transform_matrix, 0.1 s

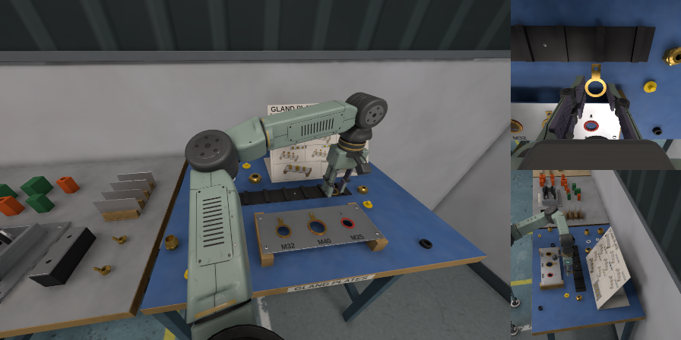R 617 -316 959, 2 0 -100, 1 -100 0, 34. Base. Camera 243 -11 1323, 81 -11 -58, -13 -99 0
matrix: 1.000 0.006 0.015 0.617 0.006 -1.000 -0.004 -0.316 0.015 0.004 -1.000 0.959; gripper: 0.034
base: 0.000 0.000 0.000

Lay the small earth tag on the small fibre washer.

matrix: 1.000 0.006 0.005 0.565 0.006 -1.000 -0.002 -0.312 0.005 0.002 -1.000 0.963; gripper: 0.030
